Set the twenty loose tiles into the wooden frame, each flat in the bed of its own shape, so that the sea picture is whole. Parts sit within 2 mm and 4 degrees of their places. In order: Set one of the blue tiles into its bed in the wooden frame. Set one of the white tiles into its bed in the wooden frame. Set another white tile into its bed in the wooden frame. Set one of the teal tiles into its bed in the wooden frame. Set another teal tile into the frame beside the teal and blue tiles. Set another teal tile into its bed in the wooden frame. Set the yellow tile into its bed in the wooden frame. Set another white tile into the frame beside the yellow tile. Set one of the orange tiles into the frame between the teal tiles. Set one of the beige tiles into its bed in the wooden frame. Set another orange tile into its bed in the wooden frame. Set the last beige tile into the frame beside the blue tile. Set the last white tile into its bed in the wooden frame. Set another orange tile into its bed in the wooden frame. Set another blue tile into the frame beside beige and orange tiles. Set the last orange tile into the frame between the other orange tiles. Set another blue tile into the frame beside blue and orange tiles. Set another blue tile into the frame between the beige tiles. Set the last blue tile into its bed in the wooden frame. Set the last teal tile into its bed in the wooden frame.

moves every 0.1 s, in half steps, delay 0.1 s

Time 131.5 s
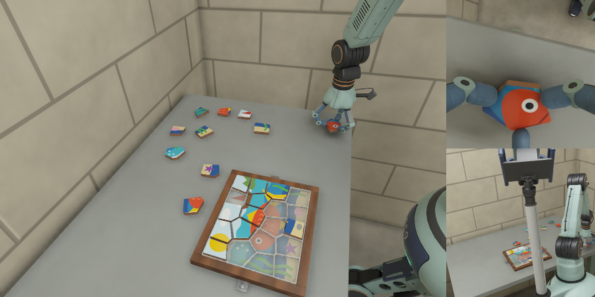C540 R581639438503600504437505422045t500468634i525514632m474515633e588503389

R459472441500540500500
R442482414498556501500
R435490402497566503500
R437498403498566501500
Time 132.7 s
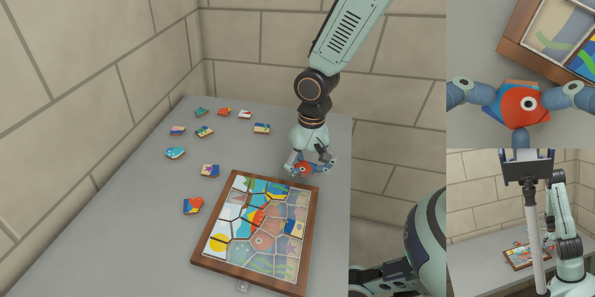C540 R542634379503600500412503548045t500466635i524515631m475515632e571493357

R433502402499566504500
R433502400499568504500
R433504400500568502500
R431506399498568501500
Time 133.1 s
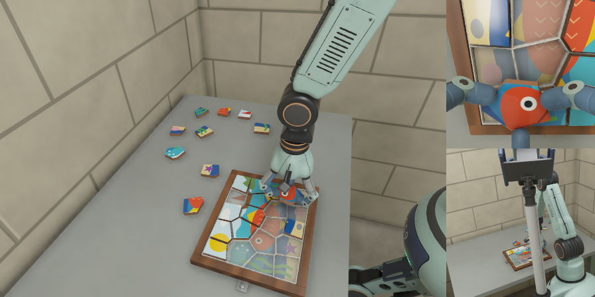C540 R528635358501600501447500585045t500466635i524515631m475515632e565495347

R433506400498566501500t500506498
R436506405500564502500i494495497m506494496
R451506429500548502500
R469506456498530501500
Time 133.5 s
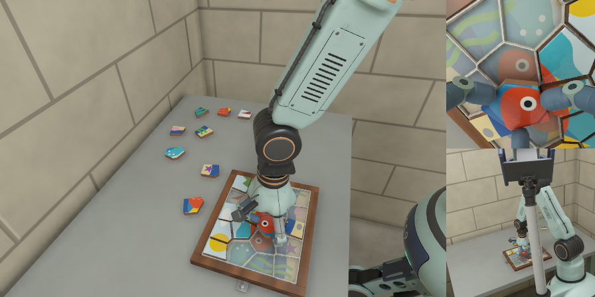C540 R515636339501600501488499599045t500466635i524514631m475514632e558498338

R486502480498516501500
hold
hold
R500500500
